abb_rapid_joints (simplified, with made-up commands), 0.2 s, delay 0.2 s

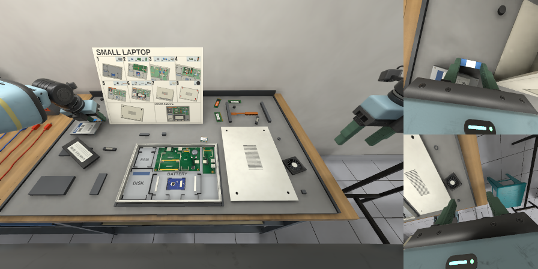R joints 130 76 -87 114 -82 101 -139, 428 -404 183, 0 -1 -100, -3 -100 1, 70. L joints 118 53 -105 65 87 -54 23, 669 476 27, 38 5 -93, 12 -99 0, 45. Torso joints 376. Base. Head 0 50. Camera 202 0 474, 64 0 -77, 0 -100 0
T_ROB_R: MoveAbsJ [130.2,76.1,-87.4,114.0,-82.2,101.4,-139.4], v10, fine, tool0;
T_ROB_R: g_MoveTo 70.0;
T_ROB_L: MoveAbsJ [117.9,52.8,-104.7,65.5,87.2,-54.5,22.7], v10, fine, tool0;
T_ROB_L: g_MoveTo 45.5;
Set_torso [376.1];
Set_base [0.0,0.0,0.0];
Set_head [0.0,49.9];

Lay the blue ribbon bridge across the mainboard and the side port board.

T_ROB_R: MoveAbsJ [130.1,76.2,-87.4,114.1,-82.2,101.3,-139.4], v10, fine, tool0;
T_ROB_L: MoveAbsJ [119.9,53.2,-105.7,66.6,87.1,-55.6,23.3], v80, fine, tool0;
T_ROB_L: g_MoveTo 41.5;
